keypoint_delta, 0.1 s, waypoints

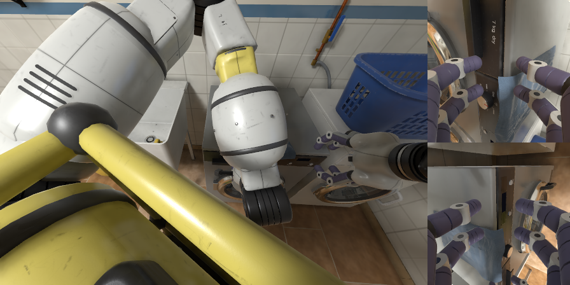R 446 475 305, 3 82 57, -4 57 -82, 59, tips 29 -43 235, 29 42 235, -29 42 235, -29 -42 235. L 126 541 350, 4 64 77, 4 -77 64, 59, tips 29 42 235, 29 -43 235, -29 -42 234, -29 42 234. Camera 1395, 0 78 63, 100 0 0

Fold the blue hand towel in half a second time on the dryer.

R496502502501499503499504493t500496500i500505500m500504500r500495500 L501499500499498503499505496t500504500i500496500m500496500r500505500
